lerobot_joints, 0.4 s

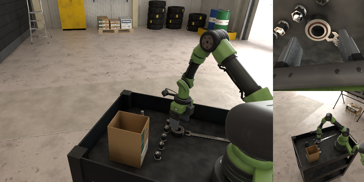R joints 26 48 113 -5 22 -20, 264 -129 939, -1 0 -100, -21 -98 0, 73. Camera 88 532 1445, 45 -75 -48, -85 -52 2
{"j1.pos": 26.0, "j2.pos": 48.3, "j3.pos": 113.3, "j4.pos": -5.3, "j5.pos": 21.8, "j6.pos": -19.6, "grip.pos": 78}

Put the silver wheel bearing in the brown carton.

{"j1.pos": 25.8, "j2.pos": 49.9, "j3.pos": 113.1, "j4.pos": -5.2, "j5.pos": 19.8, "j6.pos": -18.4, "grip.pos": 78}
